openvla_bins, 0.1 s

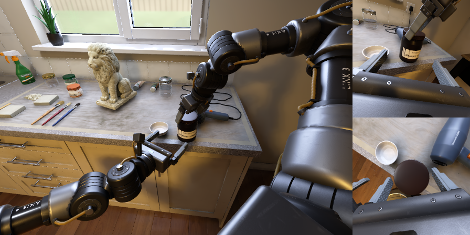R 47 -8 619, -26 54 80, 78 -37 50, 94. L -22 80 552, 52 -39 76, 85 31 -42, 110. Camera 477, 0 -81 -59

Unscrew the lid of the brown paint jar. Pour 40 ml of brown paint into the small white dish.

128 128 128 125 130 126 218 129 127 130 128 128 128 255
